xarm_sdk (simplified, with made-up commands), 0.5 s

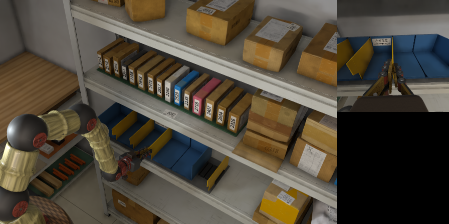R 741 18 89, 94 1 -35, 2 -100 1, 2. Base. Camera -233 -797 1483, 61 43 -67, 58 -81 0
arm.set_servo_cartesian([740.6, 18.5, 89.4, 178.8, -69.6, 2.1])
arm.set_gripper_position(14)
base.move(0.0, 0.0, 0.0)

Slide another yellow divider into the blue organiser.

arm.set_servo_cartesian([746.5, 20.6, 89.5, 179.8, -69.7, 1.2])
arm.set_gripper_position(0)
base.move(-0.1, 0.0, 0.0)
